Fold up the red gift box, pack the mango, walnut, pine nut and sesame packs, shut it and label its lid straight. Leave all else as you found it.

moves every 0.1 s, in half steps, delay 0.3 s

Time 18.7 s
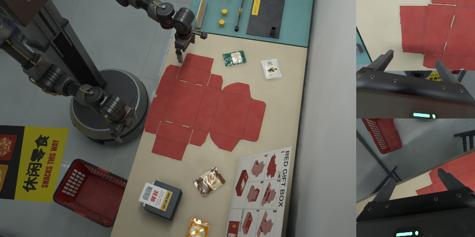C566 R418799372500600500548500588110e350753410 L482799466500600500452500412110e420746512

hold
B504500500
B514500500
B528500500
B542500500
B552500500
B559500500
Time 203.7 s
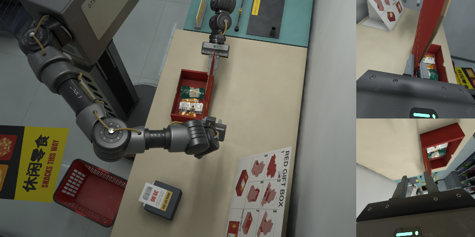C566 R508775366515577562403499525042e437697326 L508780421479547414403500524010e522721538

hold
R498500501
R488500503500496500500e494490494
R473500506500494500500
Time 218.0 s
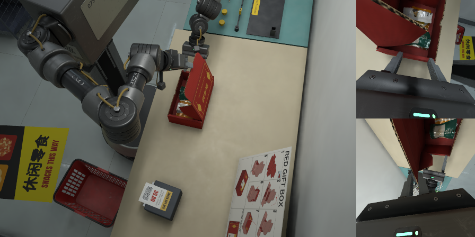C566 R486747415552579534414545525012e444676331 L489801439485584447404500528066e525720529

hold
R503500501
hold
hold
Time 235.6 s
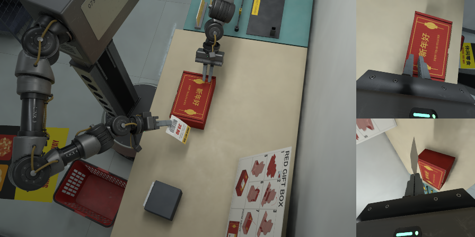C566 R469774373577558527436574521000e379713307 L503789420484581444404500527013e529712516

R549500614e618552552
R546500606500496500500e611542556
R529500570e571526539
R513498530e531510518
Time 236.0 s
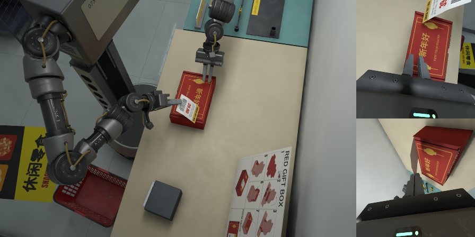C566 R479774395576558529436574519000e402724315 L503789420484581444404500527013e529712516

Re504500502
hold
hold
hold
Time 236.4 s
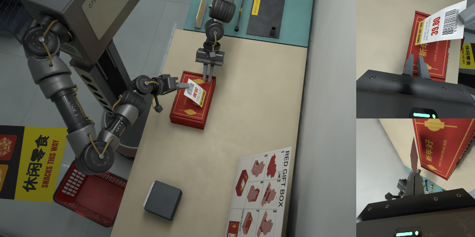C566 R484774407575558530435574518000e411728320 L503789421484581444404500527013e530712516

R501518502
R498532501
R497534499
R496524498
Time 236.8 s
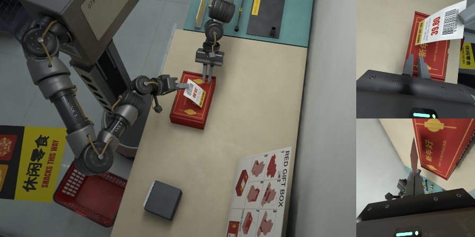C566 R484774407575558530435574518000e411728320 L503789420484581444404500527013e530712516

R493518500
R489516505
R483520507e481522508 L500500500
R480526506e476528511 L496500491
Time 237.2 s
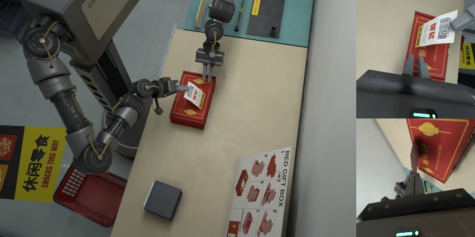C566 R483780406575558530435574519000e407733322 L503789420484581444404500527013e530712516

R477532505e472532511 L484508453
R479534504e471532514 L473516415
R482538502e476530514 L465526396
R487538502e480526513 L469530403
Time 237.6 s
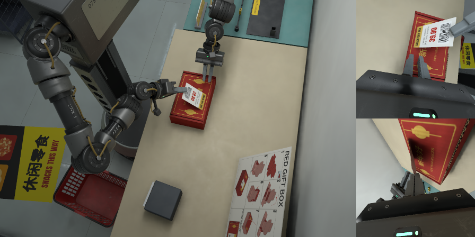C566 R480784408575558530435574518000e403738324 L503789419484581444404500527013e529713513

R492534503e486520512 L476536439
R496524505e491514508 L488534479
R501512504e496508505 L497534502
R501506502500500500512e499502503 L501528504
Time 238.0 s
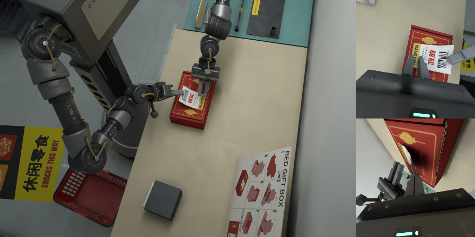C566 R477792408575558530435574519000e399743326 L496794400484581444404500528013e526718495

Re500498500 L499518503
L498514501
hold
R500500500
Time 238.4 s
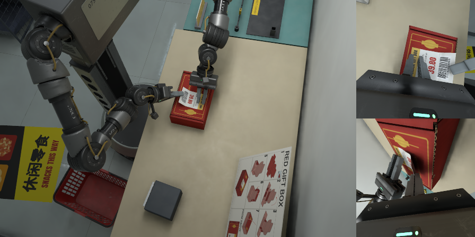C566 R477794409576558530435574518001e398744327 L496799399484581443404501527013e525721495

R494498502
R485498503
R473496506
R463492510
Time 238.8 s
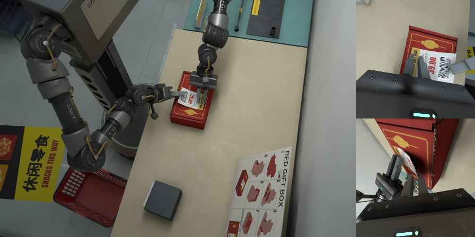C566 R476794409576558530435574518012e398744327 L496799399485581443404501527013e525721495

R453488512
R446484505500500500528 L498512501
R441476465e436480472 L500500500
R439468418e422430436 L494488502
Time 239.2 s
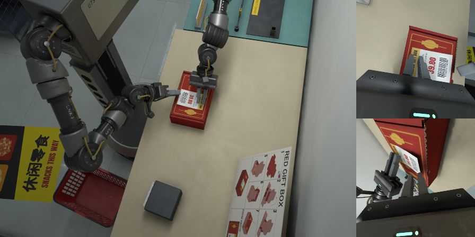C566 R470793410575558530435574518012e392747328 L496799399485581443404501527013e525721495

R437464386e408392419 L463484510
R434464381e401378429 L437488517
R431464385e394372441 L443510519
R432464386e392370459 L475524509
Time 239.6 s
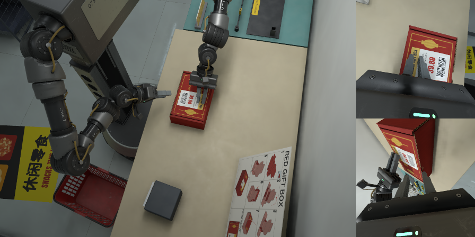C566 R459788401575558530435574518040e377737318 L495798400484581444404500527013e525720495

R434464385500500500500e385372478 L497524502
R443468392e393386494
R462480427e429426501 L500500500
R485492467 L496488501
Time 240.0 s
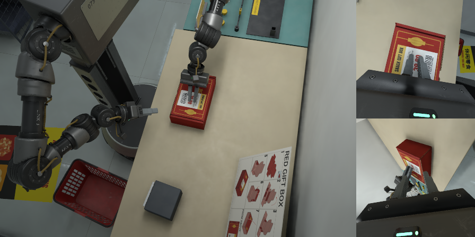C566 R445780378576558530436574519040e355712309 L486799402484581443404501527013e524723495

L465484509
L440490518
R499500503 L446512519
L474524508
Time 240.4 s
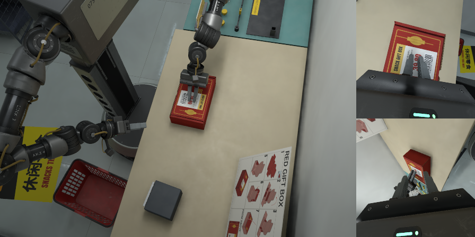C566 R439777366576558530436574519040e346702309 L485798402485581444404501527013e524723495

L496522501
hold
L503498501e503492498
L501488502e507486496
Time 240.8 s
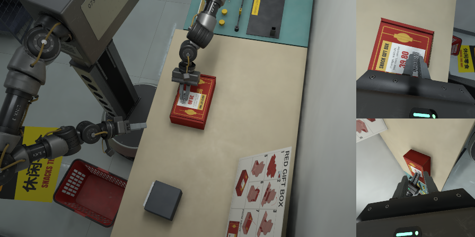C566 R438777366576558530436574519040e346702309 L477800405484581444404500527013e522727495

L502486499e507486496
L500490500e503494498
Le500498500
hold
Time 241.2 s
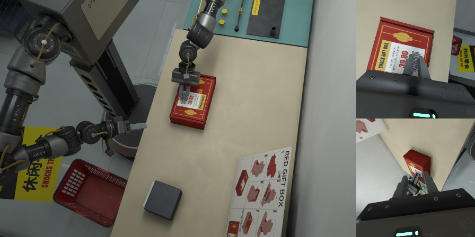C566 R439777366576558530436574519040e346702309 L477799405484581444404500527013e523725495

hold
L505468518500500500528
L511438543
L523434583e533448579
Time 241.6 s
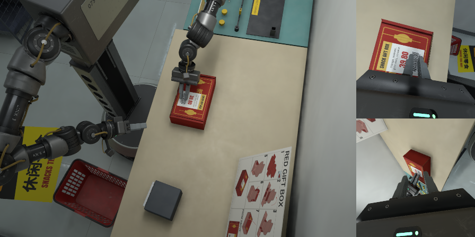C566 R439777366576558530436574519040e346702309 L477798405484581444404500527013e523725495

L530454619e526458619
L535466640e518460651
L537468643e502462664
L537470643e487456666
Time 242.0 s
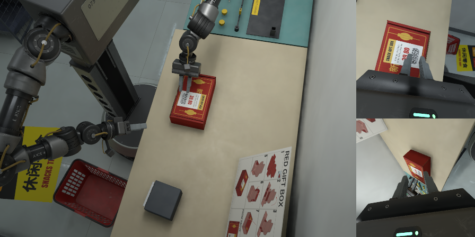C566 R439777366576558530436574519040e346702309 L480788415485581444404501527035e528717508

L536470642e471452670
L536468642e455446671
L533470634e441448658
L522480588e456464603
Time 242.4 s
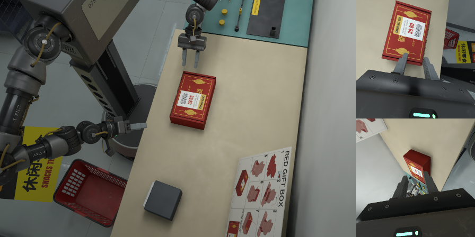C566 R439777366576558530436574519040e346702309 L487782443484581444404501527041e526708540

L508492538e479484545
Le499496506
hold
hold
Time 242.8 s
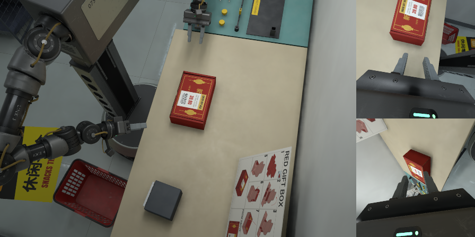C566 R439777366576558530436574518040e346702309 L492777465484581443404501527041e518701562

hold
hold
hold
L501500502
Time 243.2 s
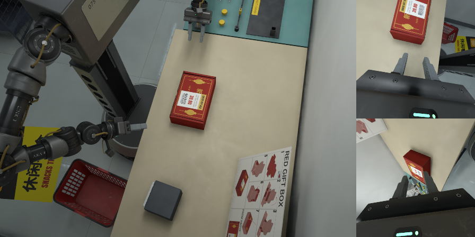C566 R439777366576558530436574519040e346702309 L492777464484581444404500527041e518701562

L503500501
L501500502
hold
hold
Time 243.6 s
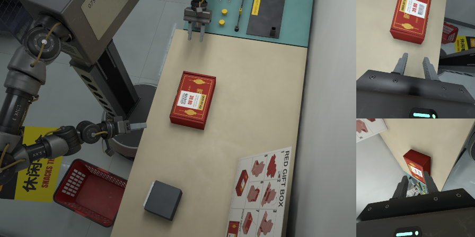C566 R439777366576558530436574519040e346702309 L493777465484581444404500527041e518701562

hold
hold
R500500500
hold
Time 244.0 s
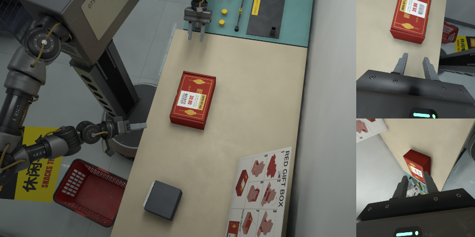C566 R439777366576558530436574519040e346702309 L493777465484581444404500527041e518701562

hold
hold
hold
hold
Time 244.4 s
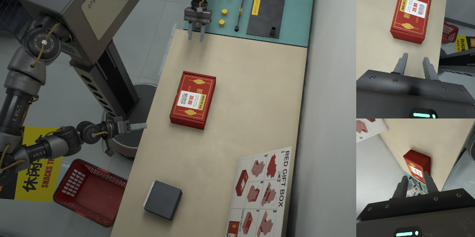C566 R439777366576558530436574519040e346702309 L493777465484581444404500527041e518701562

hold
hold
hold
hold
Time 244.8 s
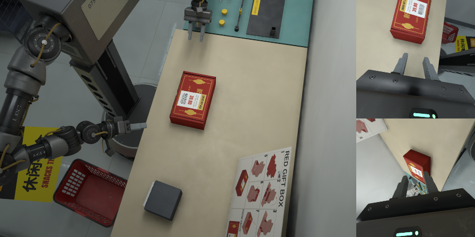C566 R439777366576558530436574519040e346702309 L493777465484581444404500527041e518701562

hold
hold
hold
hold
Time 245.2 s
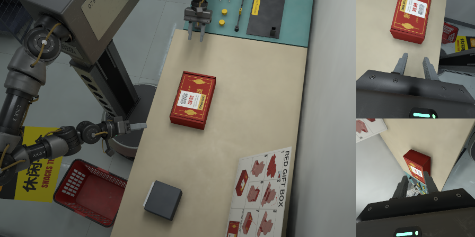C566 R439777366576558530436574519040e346702309 L493777465484581444404500527041e518701562

done
